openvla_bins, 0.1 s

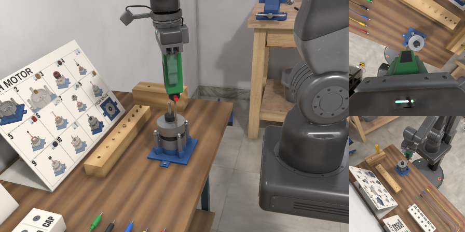R -8 -101 769, 7 85 52, -17 -51 84, 42. Camera 579, -7 -85 -52

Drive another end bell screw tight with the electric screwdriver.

129 130 129 128 128 128 73
